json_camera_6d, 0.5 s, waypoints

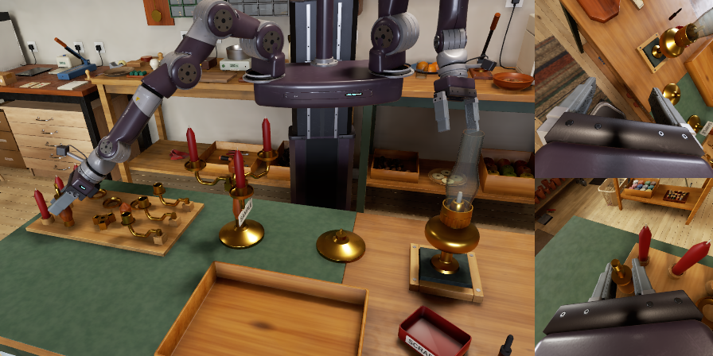R -565 74 1053, -74 67 10, -29 -45 84, 30. L 479 -128 985, 6 100 -7, -91 2 -42, 94. Base. Camera 633, -5 -87 -49
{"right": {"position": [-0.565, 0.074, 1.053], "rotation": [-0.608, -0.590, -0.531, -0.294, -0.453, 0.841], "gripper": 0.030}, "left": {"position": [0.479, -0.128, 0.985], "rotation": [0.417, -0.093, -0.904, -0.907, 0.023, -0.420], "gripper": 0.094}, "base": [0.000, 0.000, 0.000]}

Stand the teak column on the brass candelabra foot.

{"right": {"position": [-0.529, 0.008, 1.004], "rotation": [-0.609, -0.590, -0.530, -0.293, -0.454, 0.841], "gripper": 0.020}, "left": {"position": [0.479, -0.128, 0.984], "rotation": [0.413, -0.093, -0.906, -0.909, 0.016, -0.416], "gripper": 0.094}, "base": [0.000, 0.000, 0.000]}
